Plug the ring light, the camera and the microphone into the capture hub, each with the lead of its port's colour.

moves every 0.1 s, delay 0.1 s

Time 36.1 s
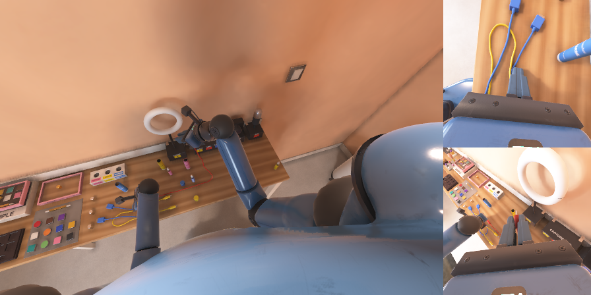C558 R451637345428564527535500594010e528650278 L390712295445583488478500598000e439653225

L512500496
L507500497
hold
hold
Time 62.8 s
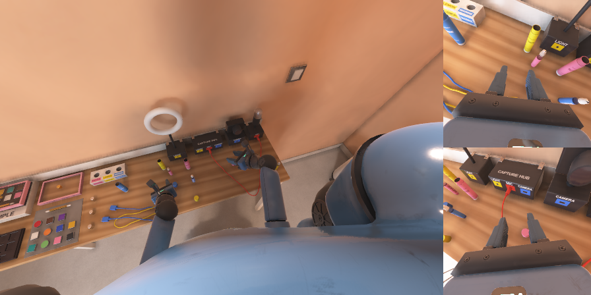C558 R503691353439564547561500579042e542652246 L419696317458565563583500556041e436650201

R460493459500477501500 L460497470500475500500
R461493457499477501500 L467498475500479500500
R463493456499477500500 L473498480500484501500
R464495455500477500500 L477497483500487501500
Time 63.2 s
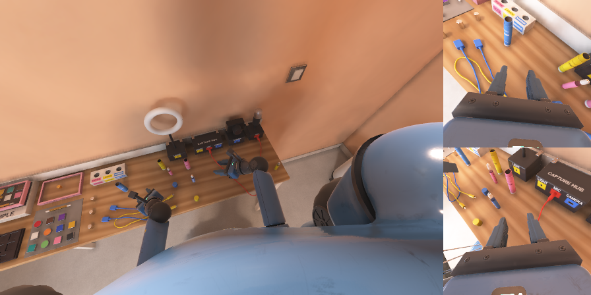C558 R486688335427564523530500595042e545652244 L402695304437565544557499582041e439649199

R464498454500478500500 L477497483500488500500
R464502456499480500500 L475497481500487500500
R466509462499484501500 L471496477499485500500
R470515470500489501500 L468495476499484500500
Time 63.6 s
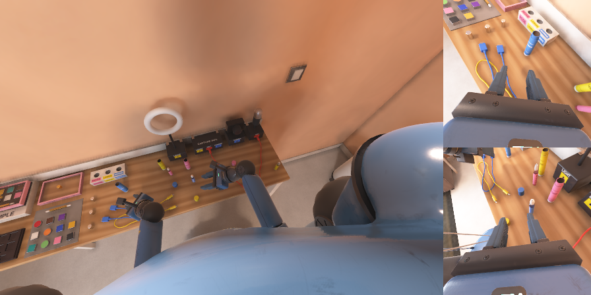C558 R470688316424565499498500600042e548652244 L391694296430564531539499592041e442649199

R478515481500494500500 L473496480500486500500
R487512490 L481497486500490500500
R494507496500499500500 L491498493500495501500
hold
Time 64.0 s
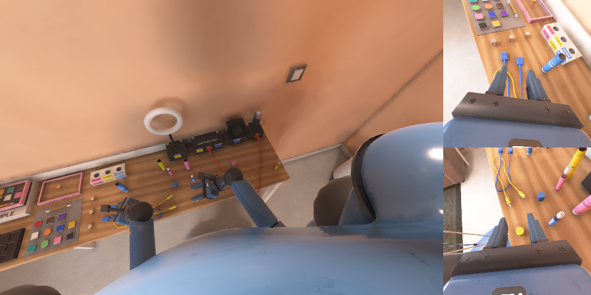C558 R460694306424565490487500599042e550652246 L380692287425565516520500598041e446650201

hold
hold
R500509500
R500518500
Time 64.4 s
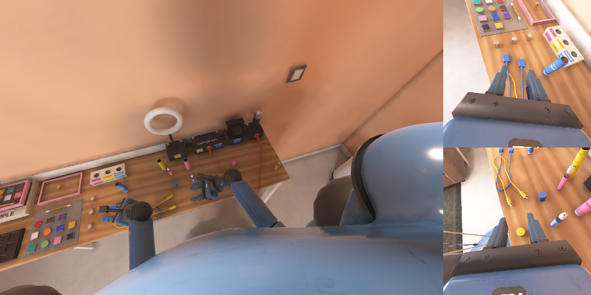C558 R460694306424564490486499599042e550652247 L379692287425564515519500598041e446650202

R500522500
R501522500
R501520500
R500517500
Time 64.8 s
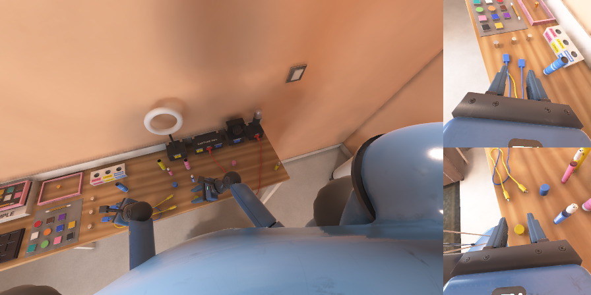C558 R460703306424564490486500599042e550652247 L379692287425564515519500598041e446650202

R500514500
R500512500
R500507500
hold
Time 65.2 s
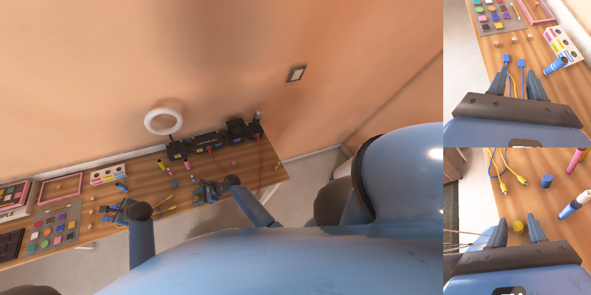C558 R460710306424564490486499599042e549652248 L379692287425564515519500598041e446650202

R500500500
hold
R500500500500500500497
hold
hold
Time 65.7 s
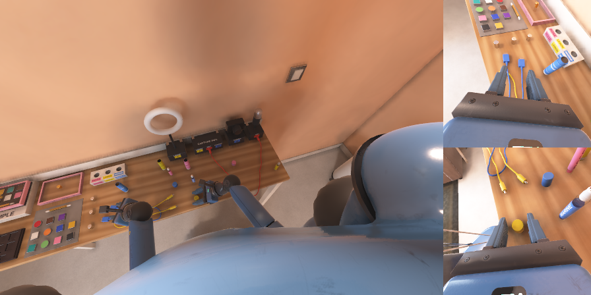C558 R460711306424564490487500599041e549652249 L379692287425564515519500598041e446650202

R500499500500500500497
hold
R500500500500500500497
hold
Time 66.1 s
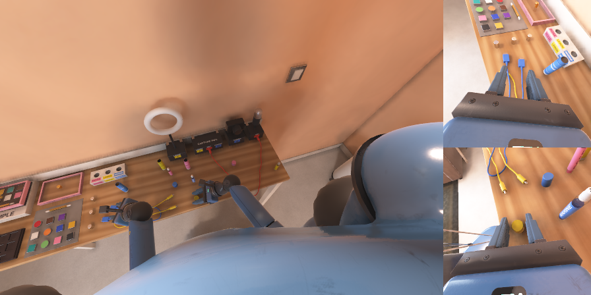C558 R460711306424564490487500599033e549652249 L379692287425564515519500598041e446650202

R500500500500500500497
hold
R500500500500500500497
hold
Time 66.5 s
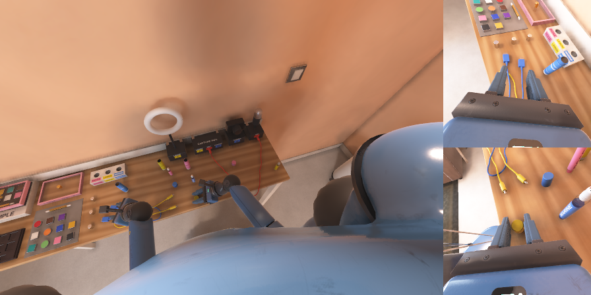C558 R460711306424564490487500599027e549652249 L379692287425564515519500598041e446650202

R500499500500500500497
hold
R500500500500500500497
hold
hold
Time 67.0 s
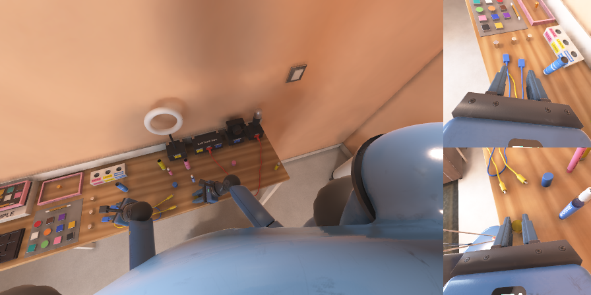C558 R460711306424564490487500599024e549652249 L379692287425564515519500598041e446650202

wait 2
R500494503
R500489508
R500492517
R499498524
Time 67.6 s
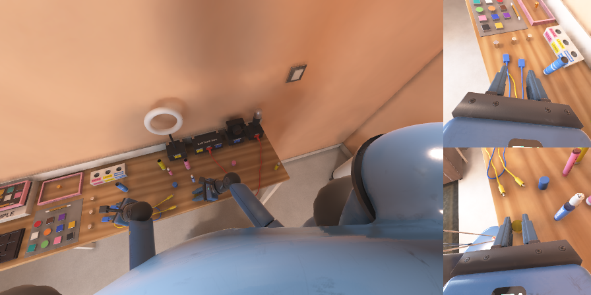C558 R460708309424564490487500599024e548653249 L379692287425564515519500598041e446650202

R499502520
R499505513
R499507506
R499507501
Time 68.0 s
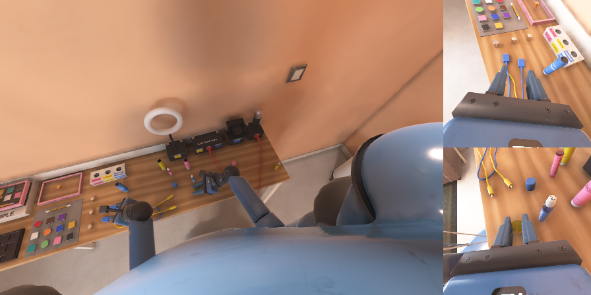C558 R459709316424564490486500599024e544653255 L379692287425564515519500598041e446650201

R500504500
hold
R500501500
hold
R500500500
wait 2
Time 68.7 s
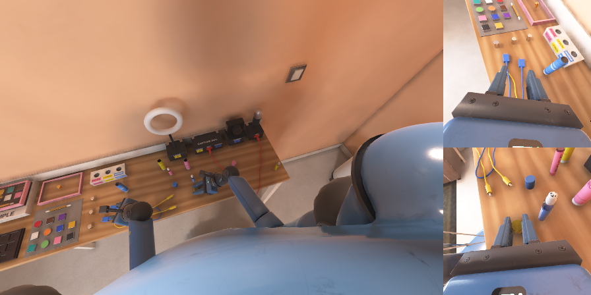C558 R459711316424564490487500599024e543653256 L379692287425564515519500598041e446650202

hold
R500500500500500500519
hold
hold
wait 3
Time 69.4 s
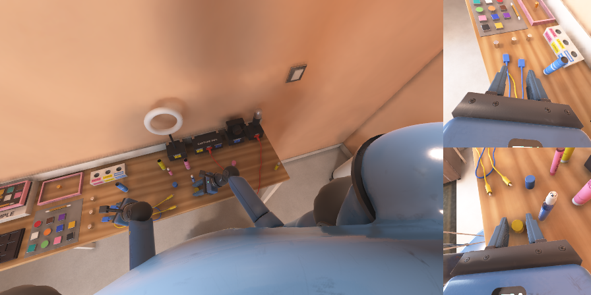C558 R459711316424564490487500599043e543653256 L379692287425564515519500598041e446650202

hold
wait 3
R500493500 L497501499500498500492
R501485499501500500500 L495503498500496500500
R507478494506499500500 L494504498500495500500
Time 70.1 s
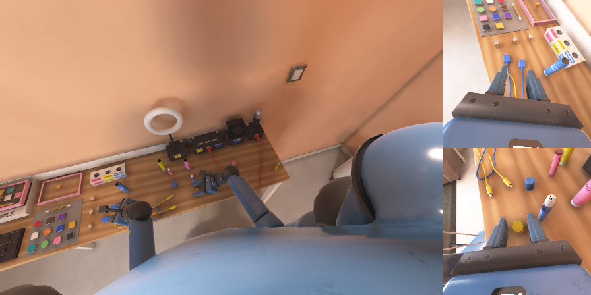C558 R459708316424564490486499599043e543653255 L378693287424564513517500599041e446650202

R513474489513498499500 L492505497500493500500
R519474485520498498500 L490506496500491500500
R521475485524498497500 L489507494500490500500
R513480495524499498500 L488508494500489500500
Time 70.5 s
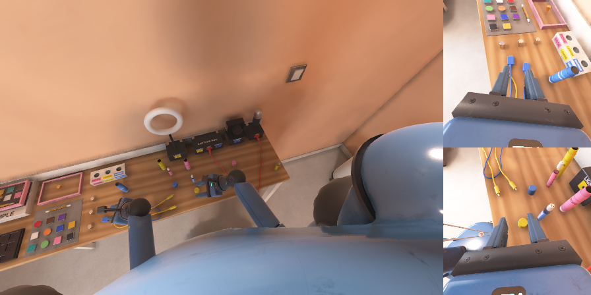C558 R466698311426567503484477596043e551652244 L375695285423564504506500600033e445651206

R503485506522501499500 L487509494500488500500
R499490509516501499500 L490508497500492500500
R499493507510501499500 L494505499
R499496504505501500500 L497502500500499500500
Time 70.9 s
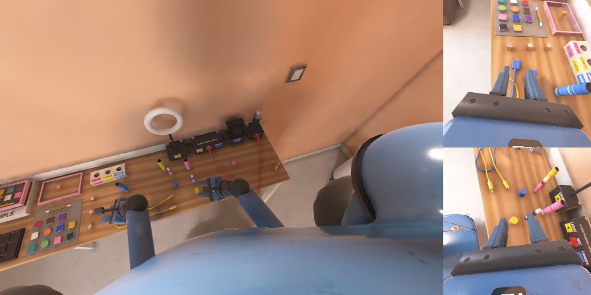C558 R468691313427565523483451586043e559649236 L370699283423564494492500600033e444652212

hold
R501500499501500500500
hold
R500500500
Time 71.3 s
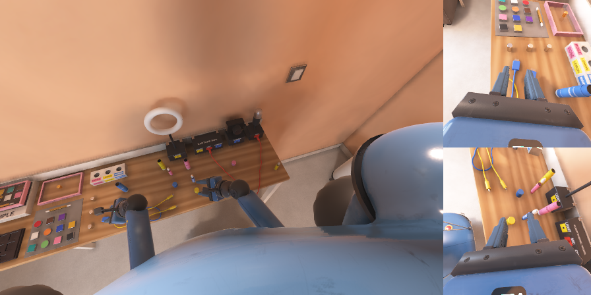C558 R468691314428564526484448584043e560648236 L369699283423564493491500600033e444652213

L499500500
L495504499
L489508499
L482513498
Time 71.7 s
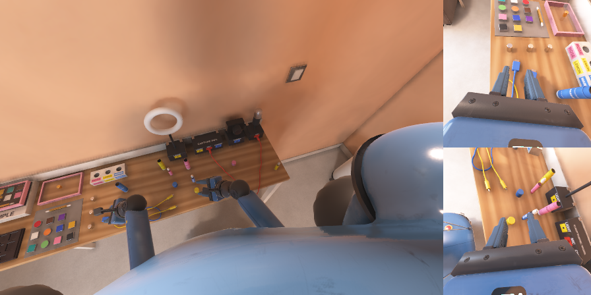C558 R468691314428564526484448584043e560648236 L368700283424564493491500600033e444652213

L478516498
L481517498
L486516499
L493513500
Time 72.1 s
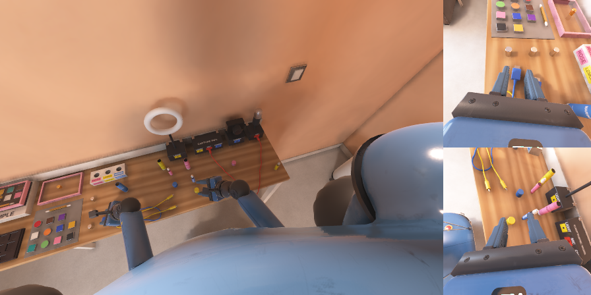C558 R468691314428564526484448584043e560648236 L359708282424564493491500600033e444653218

L498510500
L500506499
hold
hold
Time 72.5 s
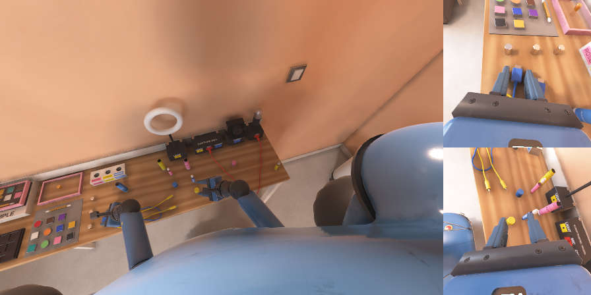C558 R468691314428564526484448584043e560648236 L358711282423564493491500600033e443653219

L501500500500500499466
hold
hold
hold
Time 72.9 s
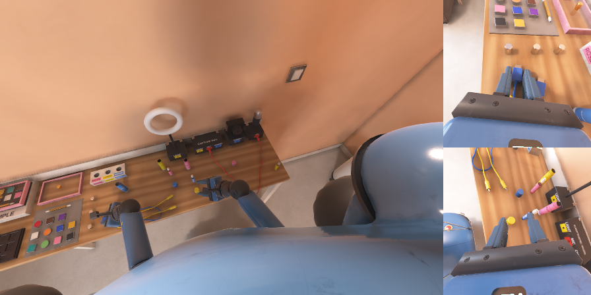C558 R468691314428564526484448584043e560648236 L358712282424565493491500600020e443653219

hold
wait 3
L500490500
L500481498
L500480489500498500500
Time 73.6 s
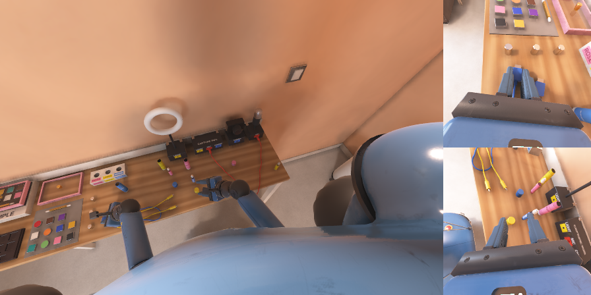C558 R468691314428564526484448584043e560648236 L358710282424565494491500600020e443653219

L499483479500495500500
L500492473500494500500
L500502473500494500500
L500511481
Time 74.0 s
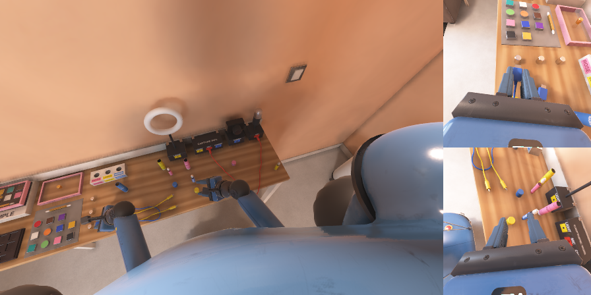C558 R468691314427564526484448584043e560648236 L358703274425565490486500599020e446652215

L500516492500498500500
L500517497
L499514500500499500500
L500508500
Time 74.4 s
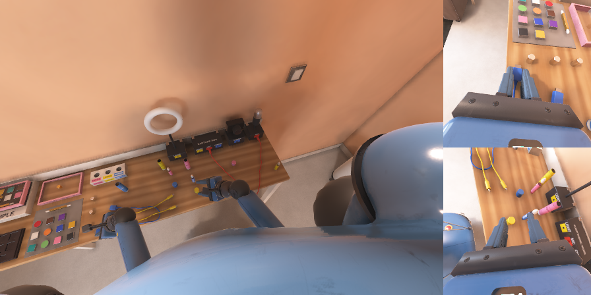C558 R468691314428564526484448584043e560648236 L358709269425565486482500598020e448652214

hold
L500500500
hold
L500500500500500500511
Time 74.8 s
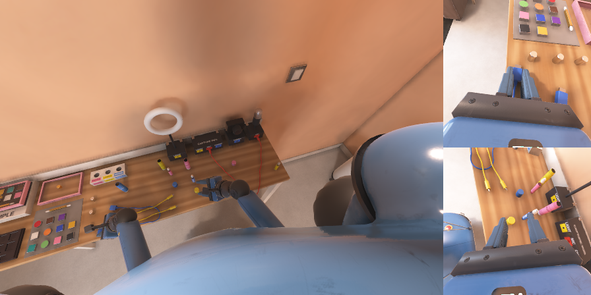C558 R468691314428564526484448584043e560648236 L358711269425565486481500598020e447652214

hold
hold
hold
hold
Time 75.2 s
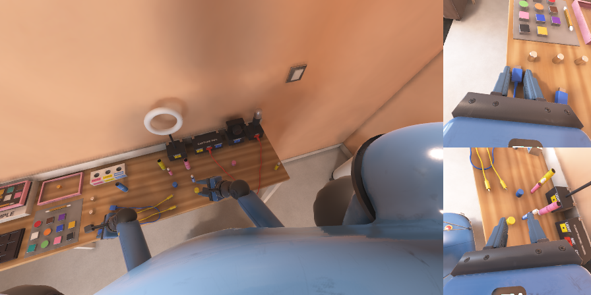C558 R468691314428564526484448584043e560648236 L358712269425565486481500598031e447652214

hold
R508501497 L500491500
R515503494 L502483502
R516504493 L514482510505501501500
R514503494 L526485520511502502500
